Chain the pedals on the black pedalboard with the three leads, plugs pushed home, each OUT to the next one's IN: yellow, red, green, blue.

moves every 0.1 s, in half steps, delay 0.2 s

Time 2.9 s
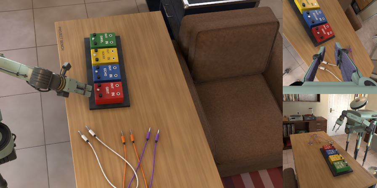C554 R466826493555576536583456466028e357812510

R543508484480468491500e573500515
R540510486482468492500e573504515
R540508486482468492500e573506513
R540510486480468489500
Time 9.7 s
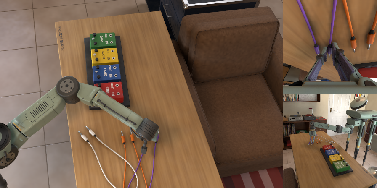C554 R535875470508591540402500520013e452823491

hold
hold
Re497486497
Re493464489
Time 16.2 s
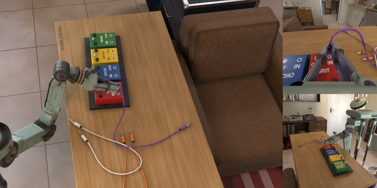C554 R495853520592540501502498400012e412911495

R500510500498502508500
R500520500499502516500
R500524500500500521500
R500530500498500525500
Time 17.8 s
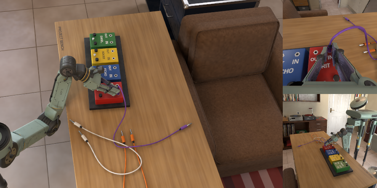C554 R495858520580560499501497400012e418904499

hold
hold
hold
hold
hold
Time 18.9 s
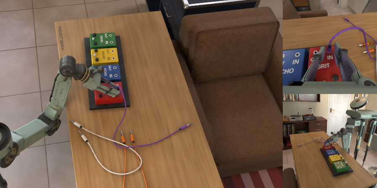C554 R494857519580560499500498400028e418904499

R463462503525518493500e459480531
R467460504528518492500e454476533
R472454503528518492500e455470534
R478454503525518493500e458466533
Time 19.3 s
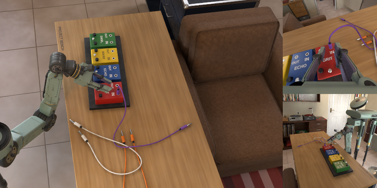C554 R486849520583556500489515402028e412901504

R485464501518512495500e467472525
R494478500509506497500e478482516
R497490501e487492508
hold
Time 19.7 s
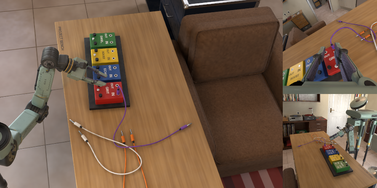C554 R481840521585552500480533408028e403894510

hold
hold
R500498500
R503490505507500498500
R506474513519498493500e488484511
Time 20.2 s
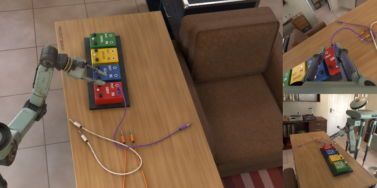C554 R481839521586552500479535409028e401893511

R508454520533498490500e477472518
R508434526546496488500e467458525
R509416530559494486500e459446529
R510402533574494486500e446436531
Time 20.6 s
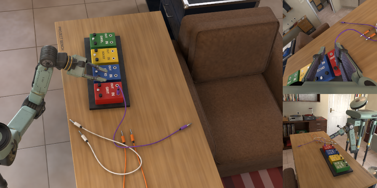C554 R482834523587548507481547414028e399890514

R509392530588494488500e438424528
R507386523599494494500e429416525
R507386511608494499500e418410520
R507394498616494506500e415404510
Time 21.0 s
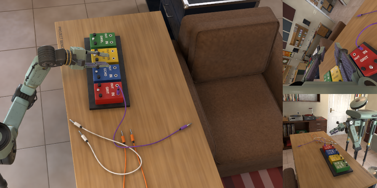C554 R484814530590530531490585448028e389876520

R509410486620496513500e412402499
R514432475620498520500e411402488
R519458468617498527500e414406481
R519488466614500532500e419408470
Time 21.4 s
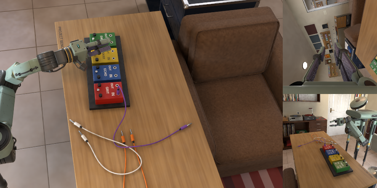C554 R486792530588500548485595527028e371855522

R519512466610502538500e422410462
R516536469600502541500e432414457
R514552475590504542500e443420456
R508564482576506539500e453434457
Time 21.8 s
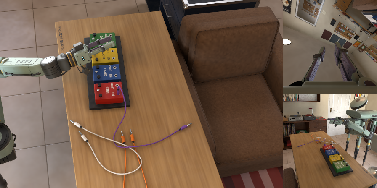C554 R490788523590483541468540586028e355835517

R501566490562506535500e461440458
R497556495545506529500e470450463
R497546497532506523500e480462472
R496530499520504515500
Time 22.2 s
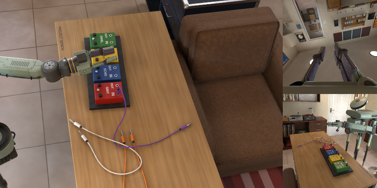C554 R492800519595489530468477592028e345821508

R498514499
hold
hold
hold
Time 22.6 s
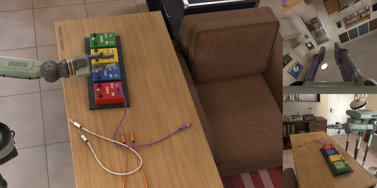C554 R491806519597495526475459587028e342816504

Re501506503
Re501518509
Re502524513
hold
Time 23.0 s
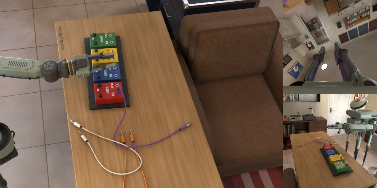C554 R491807519597495526475459588028e342816504

hold
hold
B500501500
B503506500
B509514500
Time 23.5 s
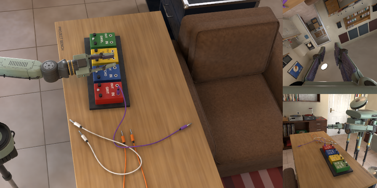C554 R491806519597495526475459588028e342819506

B515523500
B519531499
B521535499
B522536499
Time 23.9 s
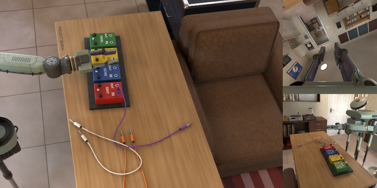C554 R494806526597495526475459588028e344819512

B520533500
R501500498502500501500 B517528500
B513521500
B507511500
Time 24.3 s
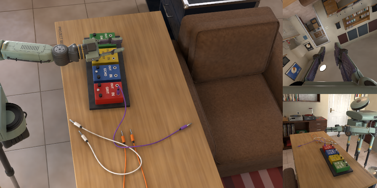C554 R499807543597495525475459588028e350819528

hold
hold
hold
R500500500
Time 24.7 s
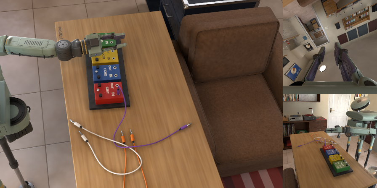C554 R501807548597495525475458587028e352819535

hold
hold
R501500498
R506498489502504501500
R513496473508512501500
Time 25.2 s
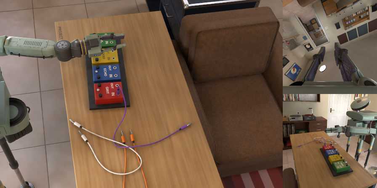C554 R501806547597495526475458587028e352819534

R522492450515518499500
R527492429520526498500
R530492407525534500500
R530492386532542500500
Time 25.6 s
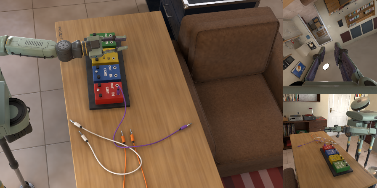C554 R503806542598494518481453586028e354819536

R526498368536548499500
R517508350540556498500
R503520335545562498500e547494517
R487534330551568498500e553496519
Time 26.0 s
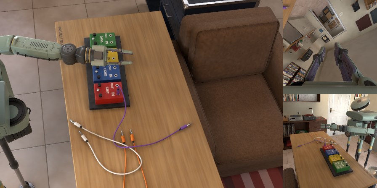C554 R510804518599493488505435576028e360818539

R468552330555572499500e557496518
R449566337557574499500e560494517
R429580349559578498500e565494514
R415594372561580499500e567492513
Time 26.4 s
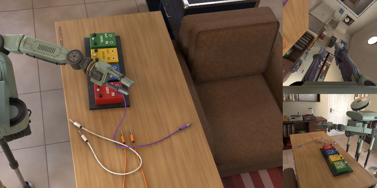C554 R508811483582505443532414539028e370817542

R404604400563580499500e570492510
R400608432565580500500e572490506
R396610463566580502500e573490502
R403602494564576504500e571490500
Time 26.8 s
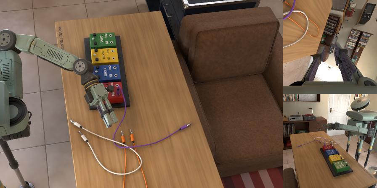C554 R491830456542536417536409479028e384815545

R414592521562572503500e570492497
R425580543562570503500e569488493
R439566560561564505500e567486488
R455546568557556506500e561488488
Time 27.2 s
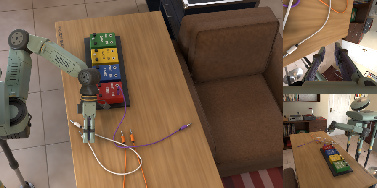C554 R471851453498573431509432428028e398814545

R466534573555552505500e559490487
R481520572551546506500e552490487
R488508570546540506500e549490486
R495498561541532505500e540492486
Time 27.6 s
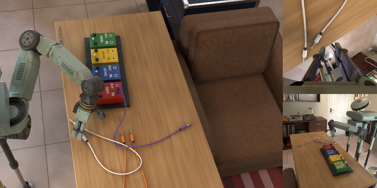C554 R460862466474592472476466409028e409813544

R499494550535526503500e533492488
R502492540528522503500e529492488
R503490530522516503500e522494490
R502494520514510502500e514496494
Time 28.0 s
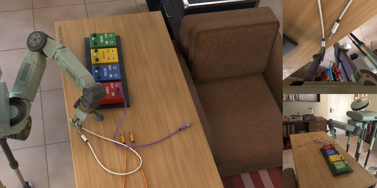C554 R458863479468594507454491412028e417812541

R501496511508504501500e508498496
hold
R500500500
hold
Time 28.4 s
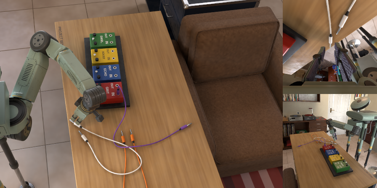C554 R459861484468593520447500415028e420811540

hold
R495516503
R490534505500502500500
R490550505
R493554502
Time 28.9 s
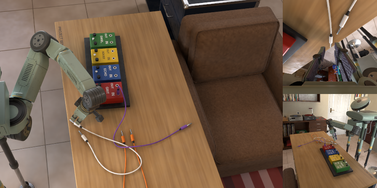C554 R459862484468592520447500415028e420811540

R497544501
R500532500
R500516500
R500508500
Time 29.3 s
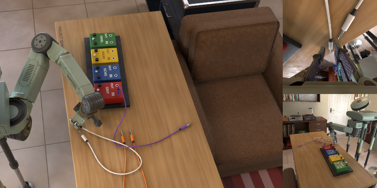C554 R457873485468592521446500416028e421816543

R503502497
R508502494
R511502493
R510502495
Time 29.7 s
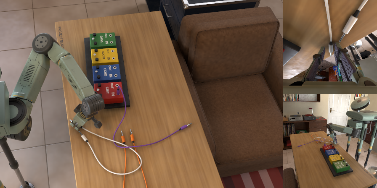C554 R457875484468592521446500416028e421817543

R506502496
hold
hold
R500502500500500500472
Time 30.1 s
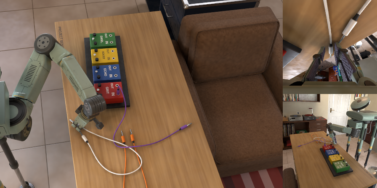C554 R459875483468592521446500416028e423817542

hold
hold
R502502501
hold
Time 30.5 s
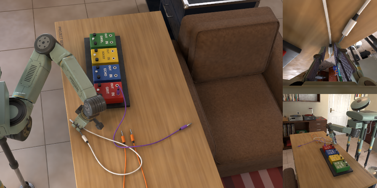C554 R459875483468592521446500416022e423817542

hold
hold
hold
hold
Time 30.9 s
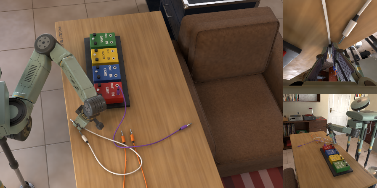C554 R459875483468592521446500416013e423817542

hold
R514478496499500496500
R530452493501498492500
R544430493500496485500
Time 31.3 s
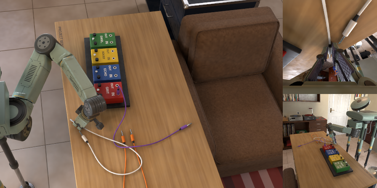C554 R459875483468592521446500416012e423817542

R554418494502496482500
R561412499500496479500
R566408504501494477500
R567410513502492475500
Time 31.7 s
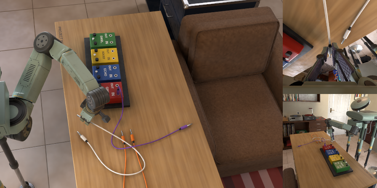C554 R469859482478595520449506414012e424811539

R568412518500492473500
R570414525500492468500
R570418531500492466500
R572420538499492464500
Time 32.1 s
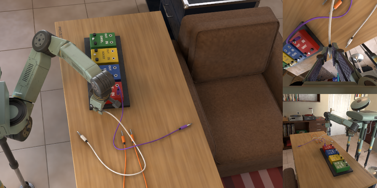C554 R484840485495598519456515412012e425804535

R571422542497492463500
R567430547495490463500
R561438551496490461500
R558446554494490460500
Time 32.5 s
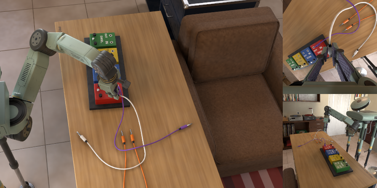C554 R498823493518597517466523409012e423800533

R552456554491490462500
R545466556491492462500
R536476558491492462500
R530486558489492461500
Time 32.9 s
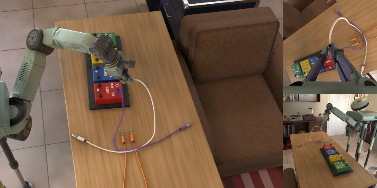C554 R510813504542590514479525405012e419802536

R522496555487492462500
R514508555487494462500
R503522556486494464500
R491538554484496463500
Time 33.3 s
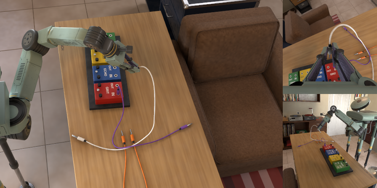C554 R516810516564576511491521403012e411812543

R478554550484496463500
R463570543486498466500
R452582537484498470500
R443590526485498474500
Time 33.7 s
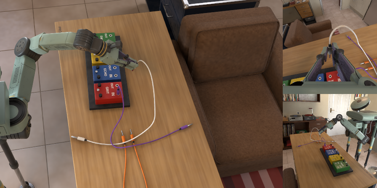C554 R513819527582557506499512401012e397833551

R440588516490500480500e425648472
R444578509492500485500e433628462
R452570506493500489500e444606457
R464550501496500494500
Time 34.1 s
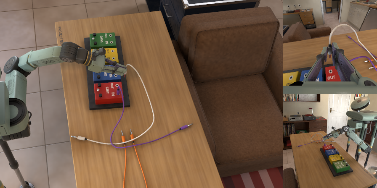C554 R501837532591541503501503400012e379865549

R477534499
R489516501498500499500
R496508501
hold
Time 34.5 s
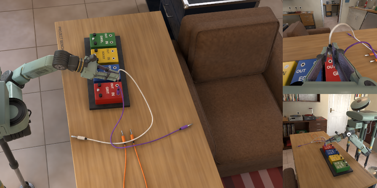C554 R494847532593537502502501400012e370883542

hold
hold
R499510497
R497518495
R497520497
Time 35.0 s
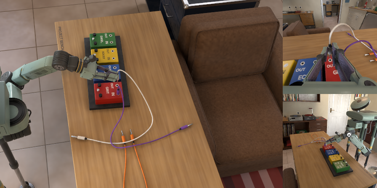C554 R494848532593537501502500400012e369884541

R498516499
R500516500
R500514500
R500510500
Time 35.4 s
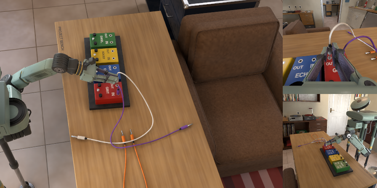C554 R493852532593537501502500400012e368888539

hold
hold
hold
hold
R500510500499502510500
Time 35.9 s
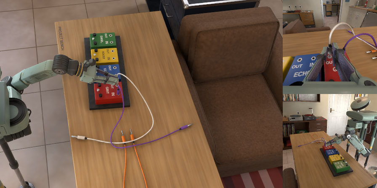C554 R493853532593537502502500400012e368889538

R500520500500502521500
R498524499500500525500
R500528500500498527500
R500528500499500529500
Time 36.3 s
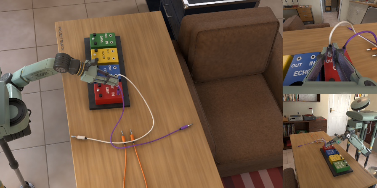C554 R493855532590545501501500400012e369886540

R500530500499500529500
R500524500500500521500
hold
hold
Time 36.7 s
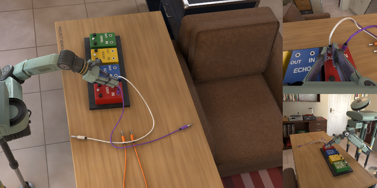C554 R493858532581558501501500400013e371876544

hold
R501506498
R501498498
R501496498
hold
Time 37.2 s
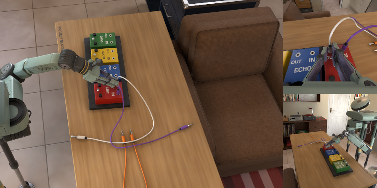C554 R493858532580560501502500400013e372874545

R498496499
hold
hold
R498496499500500500515
hold
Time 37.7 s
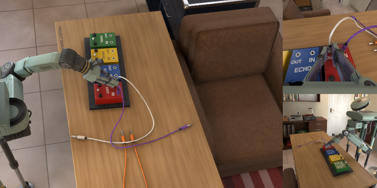C554 R494858532579561501502500400013e372872546

hold
hold
hold
hold
